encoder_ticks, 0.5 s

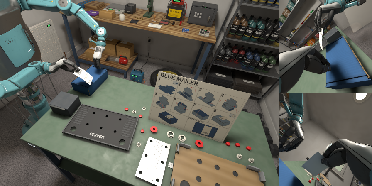R joints 52 34 -95 117 127 87 -82, 496 -93 1000, 86 3 -51, 51 2 86, 0, tips 15 44 124, 21 55 125, 4 56 124. L joints 98 7 -140 44 3 53 85, 576 55 934, -1 -9 -100, 0 100 -9, 0, tips 15 -41 125, 21 -53 126, 4 -51 125. Torso joints 351. Base. Camera 876 -778 1540, 0 71 -70, 100 6 6
2644,2439,968,3385,3498,3040,1117,0,15,44,124,21,55,125,4,56,124,3162,2130,453,2552,2078,2650,3012,0,15,-41,125,21,-53,126,4,-51,125,351,0,0,2048

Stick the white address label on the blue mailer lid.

2567,2113,1091,3099,3449,3206,991,0,16,49,121,20,50,123,4,54,124,3159,2126,452,2544,2076,2651,3013,0,16,-45,123,21,-50,124,5,-49,125,351,0,0,2048
